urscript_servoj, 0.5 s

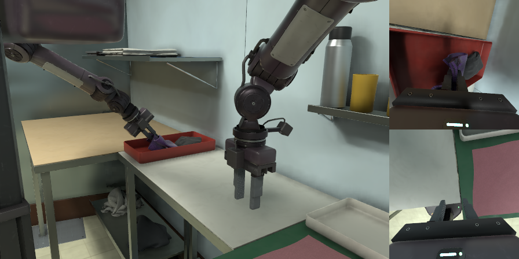R joints 53 64 -93 114 -61 -28 -34, 315 -253 93, 0 0 -100, -23 -97 0, 42. L joints 0 58 -33 86 -13 -13 -30, 512 369 64, 65 -13 -75, 74 -13 66, 10. Torso joints 871. Base. Camera -168 -621 388, 65 72 -24, 74 -67 0
servoj([0.9247, 1.1147, -1.6307, 1.9858, -1.0574, -0.4967, -0.5900]) # right
rq_move(158) # right
servoj([-0.0028, 1.0061, -0.5806, 1.5090, -0.2338, -0.2331, -0.5296]) # left
rq_move(232) # left
set_torso([0.871])
set_base([0.000, 0.000, 0.0000])

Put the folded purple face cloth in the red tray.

servoj([-0.0031, 1.0080, -0.5816, 1.5071, -0.2437, -0.2350, -0.5259]) # left
rq_move(243) # left
set_base([0.000, 0.000, -0.0002])
